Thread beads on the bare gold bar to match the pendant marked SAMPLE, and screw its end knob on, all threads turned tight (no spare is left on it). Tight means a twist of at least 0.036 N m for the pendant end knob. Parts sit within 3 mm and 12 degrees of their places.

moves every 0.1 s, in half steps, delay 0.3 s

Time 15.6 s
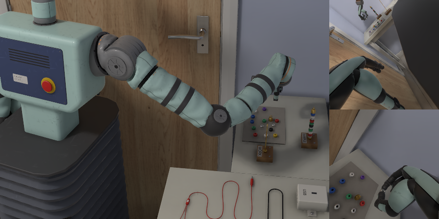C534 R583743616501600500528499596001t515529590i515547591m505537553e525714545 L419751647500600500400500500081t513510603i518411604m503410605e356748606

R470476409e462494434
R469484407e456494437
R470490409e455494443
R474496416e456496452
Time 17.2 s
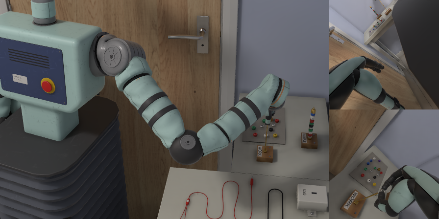C534 R570738576500600500528500596001t515529590i515547591m505537553e506711517 L419751647500600500400500500081t513510603i518411604m503410605e356748606

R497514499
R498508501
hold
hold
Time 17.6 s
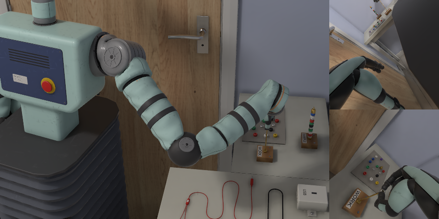C534 R570743576500600500528500596001t515529590i515547591m505537553e505714518 L419751647500600500400500500081t513510603i518411604m503410605e356748606

hold
Rt500503499i500497499
Rt500500499i500499500
Rt500499500i500501500
Rt500498500i500502500
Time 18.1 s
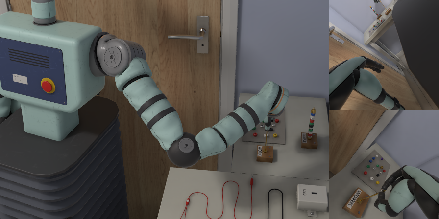C534 R570743576500600500528500596001t515529590i515547591m505537553e505715518 L419751647500600500400500500081t513510603i518411604m503410605e356748606

Rt500498500i500503499
Rt500494500i499507500m500499503
Rt500495500i499507500m500500505
Rm500499506
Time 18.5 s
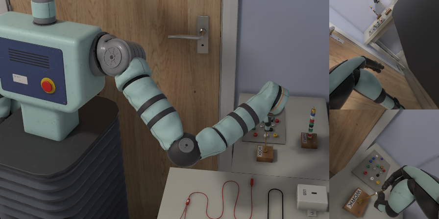C534 R570743576500600500528500596003t515527590i515549592m505537553e505715518 L419751647500600500400500500081t513510603i518411604m503410605e356748606

Rm500500505
Rm500500504
R497486499
R497468499
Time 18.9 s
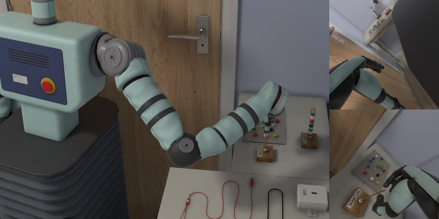C534 R570743576500600500528500596011t515522590i514556591m505536559e505715518 L419751647500600500400500500081t513510603i518411604m503410605e356748606

R494466517500508500500
R490484546500520500500e508504509
R487512565500528500500e504524523
R486540575500532500500e499540533
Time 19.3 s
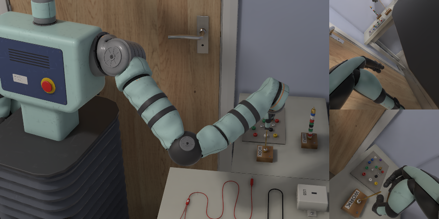C534 R570739578500600500530500595012t515522590i514556591m505537562e506712517 L419751647500600500400500500081t513510603i518411604m503410605e356748606

R487560573500532500500e490552543
R488574563502532499500e480560549
R489572548502530499500e473558546
R490558531500530500500
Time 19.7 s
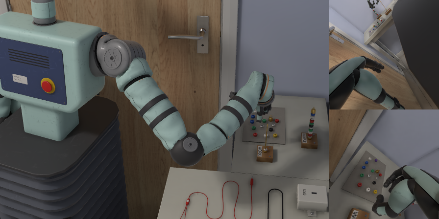C534 R568745591500600500549501587012t515522590i514557591m505537562e506717521 L419751647500600500400500500081t513510603i518411604m503410605e356748606

R494538517499524498500
R497514506501512497500
hold
hold
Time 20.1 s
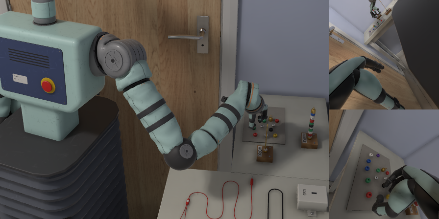C534 R566760601500600500569500573012t515522590i514557591m505537562e501730532 L419751647500600500400500500081t513510603i518411604m503410605e356748606

R497520499
R497542499
R497540499
R497530499
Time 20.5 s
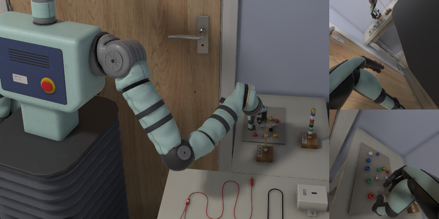C534 R566761601500600500570500572012t515522590i514557591m505537562e500730532 L419751647500600500400500500081t513510603i518411604m503410605e356748606

R497518499
R497508499
hold
R498498501
